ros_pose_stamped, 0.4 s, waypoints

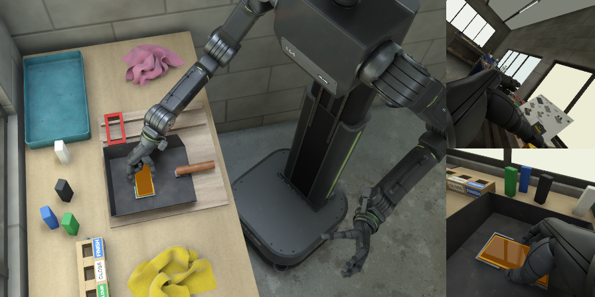R 551 -195 31, 17 48 -86, 88 -46 -8, 31, tips 12 9 104, 12 68 105, 5 37 54, -9 35 49, -18 34 44. L 354 363 242, 94 -35 1, -33 -91 -26, 81, tips 13 10 103, 18 -89 104, 3 -89 105, -11 -90 102, -24 -88 86. Base. Camera 811 451 1344, -34 -37 -86, -77 64 2
right_pose: {position: {x: 0.5505, y: -0.1955, z: 0.0306}, orientation: {x: -0.830, y: -0.491, z: -0.203, w: 0.171}}
right_gripper: {position: 0.0315}
right_thumb: {thumb_x: 0.0124, thumb_y: 0.0088, thumb_z: 0.1043}
right_index: {index_x: 0.0122, index_y: 0.0682, index_z: 0.1052}
right_middle: {middle_x: 0.0052, middle_y: 0.0375, middle_z: 0.0543}
right_ring: {ring_x: -0.0087, ring_y: 0.0346, ring_z: 0.0486}
right_little: {little_x: -0.0180, little_y: 0.0339, little_z: 0.0440}
left_pose: {position: {x: 0.3539, y: 0.3631, z: 0.2419}, orientation: {x: 0.671, y: -0.215, z: 0.709, w: 0.031}}
left_gripper: {position: 0.0806}
left_thumb: {thumb_x: 0.0126, thumb_y: 0.0103, thumb_z: 0.1033}
left_index: {index_x: 0.0178, index_y: -0.0890, index_z: 0.1043}
left_middle: {middle_x: 0.0033, middle_y: -0.0895, middle_z: 0.1053}
left_ring: {ring_x: -0.0106, ring_y: -0.0901, ring_z: 0.1021}
left_little: {little_x: -0.0236, little_y: -0.0879, little_z: 0.0857}
base: {forward: 0.0000, left: 0.0000, turn_left: 0.000}

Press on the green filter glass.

right_pose: {position: {x: 0.5534, y: -0.1965, z: 0.0282}, orientation: {x: -0.824, y: -0.490, z: -0.223, w: 0.178}}
right_gripper: {position: 0.0161}
right_thumb: {thumb_x: 0.0127, thumb_y: 0.0162, thumb_z: 0.1038}
right_index: {index_x: 0.0126, index_y: 0.0606, index_z: 0.1045}
right_middle: {middle_x: 0.0052, middle_y: 0.0375, middle_z: 0.0542}
right_ring: {ring_x: -0.0084, ring_y: 0.0343, ring_z: 0.0488}
right_little: {little_x: -0.0177, little_y: 0.0339, little_z: 0.0439}
left_pose: {position: {x: 0.3539, y: 0.3631, z: 0.2418}, orientation: {x: 0.671, y: -0.215, z: 0.709, w: 0.031}}
base: {forward: -0.0001, left: 0.0000, turn_left: 0.000}
